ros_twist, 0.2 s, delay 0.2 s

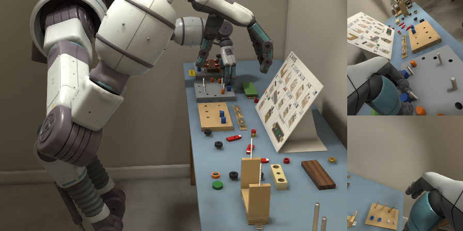R 470 -601 1352, 1 1 -100, 96 -26 1, 119, tips 21 -14 152, 30 130 154, 6 130 155. L 608 587 847, -2 0 -100, -26 96 0, 18, tips 21 -38 153, 34 -75 155, 9 -76 155. Base. Camera 331 -1613 1696, 0 91 -42, 100 -2 -3

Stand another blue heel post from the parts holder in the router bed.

right_twist: {linear: {x: 0.000, y: 0.000, z: 0.000}, angular: {x: 0.00, y: 0.00, z: 0.00}}
right_gripper: {position: 0.119}
right_thumb: {thumb_x: 0.000, thumb_y: 0.000, thumb_z: 0.000}
right_index: {index_x: 0.000, index_y: 0.000, index_z: 0.000}
right_middle: {middle_x: 0.000, middle_y: 0.000, middle_z: 0.000}
left_twist: {linear: {x: 0.000, y: 0.000, z: 0.010}, angular: {x: 0.00, y: 0.00, z: 0.00}}
left_gripper: {position: 0.027}
left_thumb: {thumb_x: -0.001, thumb_y: -0.006, thumb_z: 0.000}
left_index: {index_x: 0.000, index_y: 0.000, index_z: 0.000}
left_middle: {middle_x: 0.000, middle_y: 0.000, middle_z: 0.000}
cmd_vel: {linear: {x: 0.000, y: 0.000}, angular: {z: 0.00}}
